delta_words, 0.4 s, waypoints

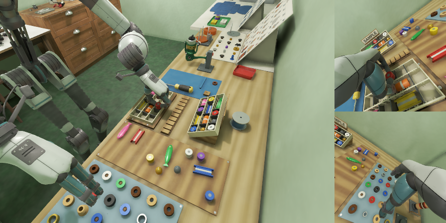R -246 410 162, 0 100 0, 89 0 -45, 119, tips 21 -14 152, 30 130 154, 6 130 155. L -55 555 564, 4 100 -1, -90 5 44, 10, tips 24 -36 133, 26 -77 135, 9 -56 79. Base. Camera 582, -2 73 69, 100 3 0

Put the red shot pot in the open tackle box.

R right 0t500500500i500500500m500500500 L right 0 open 2t500501500i500499500m500501501 B500500500
